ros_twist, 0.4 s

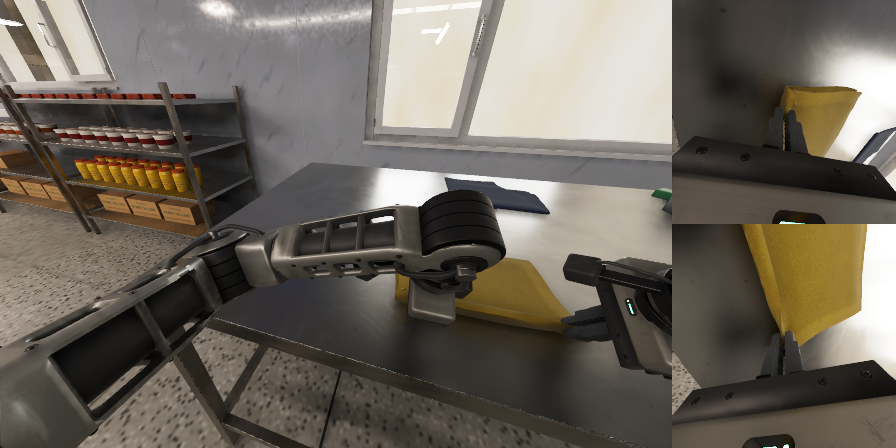R 390 -288 36, 47 0 -88, 88 -12 47, 5. L 412 -73 34, 46 -5 -89, 88 -10 46, 5. Base. Head 10 30. Camera 129 16 326, 85 15 -50, 17 -98 0

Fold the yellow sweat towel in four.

right_twist: {linear: {x: -0.003, y: 0.001, z: 0.000}, angular: {x: 0.00, y: 0.02, z: 0.00}}
right_gripper: {position: 0.000}
left_twist: {linear: {x: 0.000, y: -0.001, z: -0.001}, angular: {x: 0.00, y: 0.03, z: -0.03}}
left_gripper: {position: 0.000}
cmd_vel: {linear: {x: 0.000, y: 0.000}, angular: {z: 0.000}}
head: {pan: 0.00, tilt: 0.00}
